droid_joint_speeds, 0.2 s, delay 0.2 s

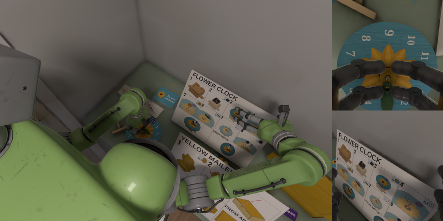R joints 58 -8 60 85 118 -144 101, 460 -418 361, 74 35 -57, 43 -90 0, 126, tips 18 -74 147, 18 74 147, -18 74 147, -18 -74 147. L joints -35 -30 60 80 53 -143 -107, 357 18 93, 3 5 -100, 96 -30 1, 5, tips 18 11 131, 18 -10 130, -18 -13 131, -18 13 131. Torso joints 761. Base. Camera 39 -274 991, 43 21 -88, 40 -92 -2

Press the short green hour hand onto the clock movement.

[0.00, -0.01, 0.00, 0.00, 0.01, 0.00, 0.00, 0.00, 0.000, 0.000, 0.000, 0.000, 0.000, 0.000, 0.000, 0.000, 0.000, 0.000, 0.000, 0.000, -0.01, 0.02, -0.04, 0.00, -0.02, 0.03, -0.05, 0.96, 0.000, 0.000, 0.000, 0.000, 0.000, 0.000, 0.000, 0.005, -0.001, 0.000, 0.000, 0.000, 0.000, 0.000, 0.000, 0.00]
